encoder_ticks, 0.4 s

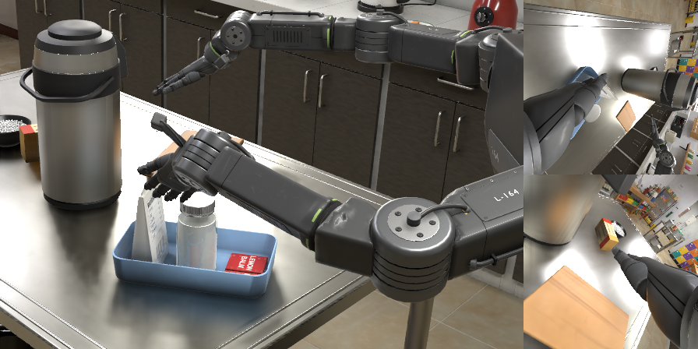R joints 78 61 -79 47 80 -50 9, 617 -587 142, 0 0 -100, 93 -36 0, 25, tips 47 87 62, 22 121 81, 4 129 86, -15 122 82, -34 103 72. L joints 76 26 -72 71 -62 46 -83, 630 -48 278, -9 -99 12, -48 15 86, 24, tips 45 -88 62, 22 -120 81, 3 -129 86, -15 -122 82, -34 -104 71. Torso joints 812. Camera 601 1145 786, -7 -90 -42, -100 6 5
2937,2737,1151,2580,2959,1482,2148,25,47,87,62,22,121,81,4,129,86,-15,122,82,-34,103,72,2908,2339,1234,2859,1341,2567,1106,24,45,-88,62,22,-120,81,3,-129,86,-15,-122,82,-34,-104,71,812

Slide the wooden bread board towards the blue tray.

2942,2733,1132,2573,2972,1491,2146,25,47,87,62,22,122,80,4,129,86,-15,122,82,-34,103,72,2912,2340,1222,2854,1355,2562,1095,24,48,-86,62,23,-120,82,3,-129,86,-15,-121,82,-34,-105,70,795
